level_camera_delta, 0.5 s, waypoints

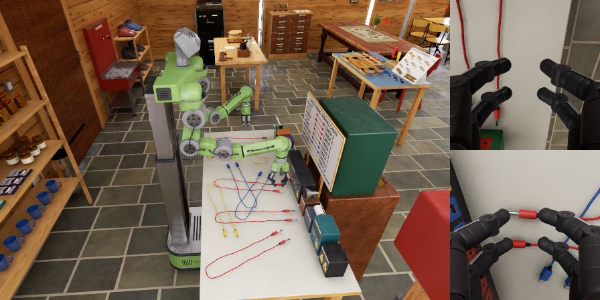R 277 1042 1151, 0 100 -7, -100 1 7, 30, tips 18 -23 147, 18 22 146, -18 22 146, -18 -23 146. L 127 1015 1783, 0 100 0, -5 0 100, 30, tips 18 23 147, 18 -23 147, -18 -23 147, -18 23 147. Base. Camera 1918, -1 57 82, 100 3 0

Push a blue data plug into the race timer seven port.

R488501502500575501501i500500500m500500500r500500500 L500500500500500500501t500500501i500500500m500500500r500500500 B500500500
